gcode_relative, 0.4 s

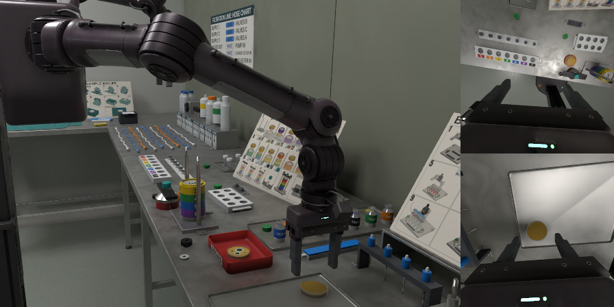R 484 -561 62, 0 0 -100, -100 8 0, 72. L 435 269 366, 0 0 -100, 0 -100 0, 110. Base. Camera 22 -1150 454, 42 88 -23, 90 -43 1

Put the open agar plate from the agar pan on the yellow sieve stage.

T1 G91 G1 X-0.6 Y-0.8 Z-18.5
